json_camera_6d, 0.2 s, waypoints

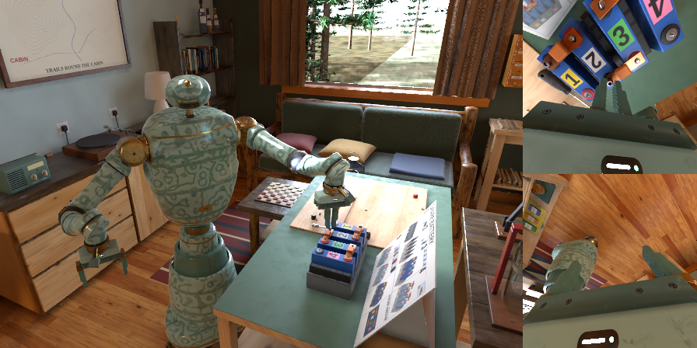R -502 331 1125, -3 88 48, -87 22 -44, 110. L 234 168 1182, 1 91 41, -98 10 -19, 12. Base. Camera 802, -2 -91 -41
{"right": {"position": [-0.502, 0.331, 1.125], "rotation": [0.493, 0.431, -0.755, -0.869, 0.217, -0.444], "gripper": 0.110}, "left": {"position": [0.234, 0.168, 1.182], "rotation": [0.211, 0.399, -0.892, -0.977, 0.099, -0.187], "gripper": 0.012}, "base": [0.000, 0.000, 0.000]}

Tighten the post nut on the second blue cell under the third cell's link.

{"right": {"position": [-0.502, 0.330, 1.126], "rotation": [0.493, 0.431, -0.756, -0.869, 0.217, -0.444], "gripper": 0.110}, "left": {"position": [0.235, 0.166, 1.182], "rotation": [0.583, 0.325, -0.745, -0.812, 0.249, -0.527], "gripper": 0.016}, "base": [0.000, 0.000, 0.000]}
